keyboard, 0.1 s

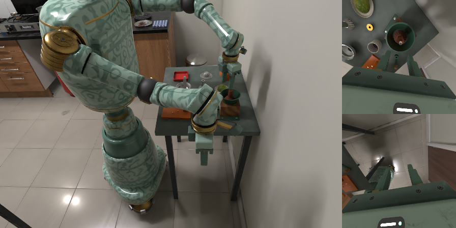R 60 554 414, 1 100 -2, -10 -2 -99, 46. L 220 593 850, 0 100 1, 39 1 -92, 46. Base. Camera 1546, -5 67 74, 100 8 0

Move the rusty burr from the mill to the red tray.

L> d6 f4 w3 e1
